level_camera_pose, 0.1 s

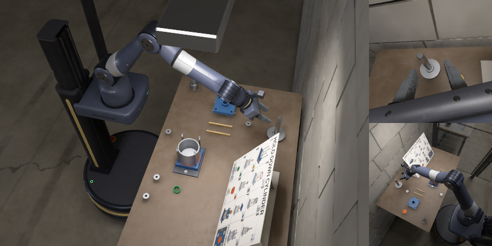R 273 1158 941, 72 70 2, 3 0 -100, 50. Base. Camera 1345, -4 78 62, 100 5 0
R568789485572570502503500400050 B500500500

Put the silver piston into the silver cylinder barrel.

R579792488572570503504500400050
